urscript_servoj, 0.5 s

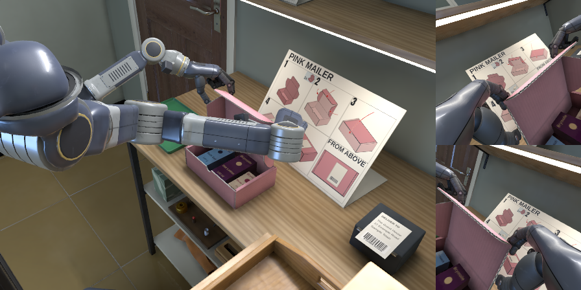R joints -28 57 85 81 5 -91 -73, 601 -185 191, 22 41 -88, 85 37 38, 43, tips 14 17 124, 23 76 125, 6 75 125, -10 40 66, -21 39 60. L joints 3 28 -8 82 41 -60 -22, 607 42 189, 19 -42 -89, -82 42 -38, 43, tips 14 -17 124, 24 -75 125, 6 -75 125, -9 -41 66, -21 -39 60. Torso joints 660. Base. Camera 5 -684 789, 49 60 -63, 77 -63 -1
servoj([-0.4800, 1.0024, 1.4776, 1.4224, 0.0818, -1.5888, -1.2731]) # right
rq_move(140) # right
set_thumb([0.014, 0.017, 0.124]) # right
set_index([0.023, 0.076, 0.125]) # right
set_middle([0.006, 0.075, 0.125]) # right
set_ring([-0.010, 0.040, 0.066]) # right
set_little([-0.021, 0.039, 0.060]) # right
servoj([0.0441, 0.4938, -0.1424, 1.4313, 0.7078, -1.0430, -0.3894]) # left
rq_move(141) # left
set_thumb([0.014, -0.017, 0.124]) # left
set_index([0.024, -0.075, 0.125]) # left
set_middle([0.006, -0.075, 0.125]) # left
set_ring([-0.009, -0.041, 0.066]) # left
set_little([-0.021, -0.039, 0.060]) # left
set_torso([0.660])
set_base([0.000, 0.000, 0.0000])

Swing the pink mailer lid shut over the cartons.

servoj([-0.5838, 0.9129, 1.5392, 1.5317, 0.2369, -1.6321, -1.4072]) # right
rq_move(147) # right
set_thumb([0.016, 0.019, 0.124]) # right
set_index([0.023, 0.075, 0.125]) # right
servoj([0.0351, 0.3763, -0.1681, 1.5348, 0.7384, -0.9624, -0.5089]) # left
rq_move(147) # left
set_thumb([0.016, -0.019, 0.124]) # left
set_index([0.024, -0.076, 0.125]) # left
set_little([-0.021, -0.040, 0.059]) # left
